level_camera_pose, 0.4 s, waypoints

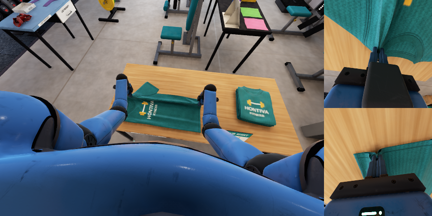R 330 837 439, 0 100 1, -14 1 -99, 4. L -289 836 530, 0 100 0, -14 0 -99, 8. Base. Camera 885, 0 90 44, 100 0 0
R583709360500600501486501401004 L428709383500600500486500401008 B500500500

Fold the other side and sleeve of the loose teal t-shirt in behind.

R583699352499600500486500401003 L425699375501600500485500401008 B499500500
